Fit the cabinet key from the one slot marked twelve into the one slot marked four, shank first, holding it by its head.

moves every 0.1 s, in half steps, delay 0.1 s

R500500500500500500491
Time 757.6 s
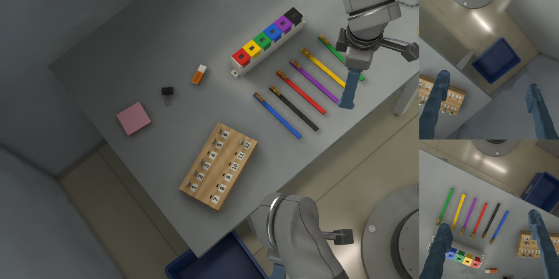C570 R548754370500600500473500404124e590709439 L508753280500600500474500404124e553705211

R492502499498518500500
R481508495496546503481
R462514492494580503500
R447522486490606502472
R435524484486622502500e480556477
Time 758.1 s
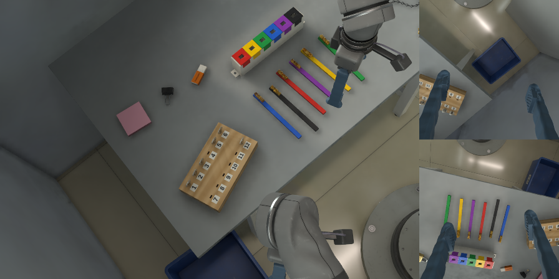C570 R544755369499600498445498416101e589711438 L508753280500600500473500404124e553705211

R430528483484630501490e479566473
R428530483484632499500
R428532483481632495491e483554472
R428532483481632493500
R428532483478630491490e486544474
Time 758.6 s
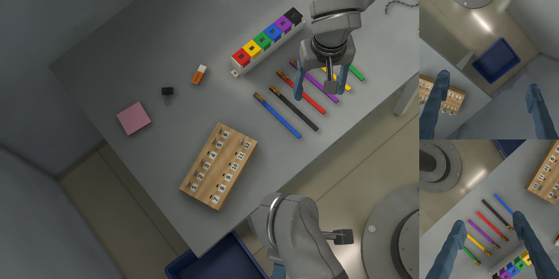C570 R529761365494599489400494497077e585723432 L508753280500600500473500404124e553705211

R430534483478630489500e487544472
R430534483476630488491e488540474
R430534483475630486500e488538474
R430536483473630482490e489536471
R433538484473628480500e489538469
